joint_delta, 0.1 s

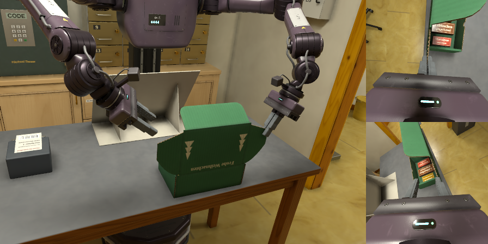R joints 104 53 -128 85 -28 50 -107, 546 -185 247, -2 76 -65, 93 -23 -30, 44. L joints 96 39 -115 73 -53 32 -139, 586 176 193, 0 -45 -89, -100 2 0, 2. Torso joints 845. Base. Camera 1182 -409 593, -80 40 -44, 41 91 8

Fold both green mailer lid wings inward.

R537431506476374434363500 L501500500501499499501499 T499 B500500500
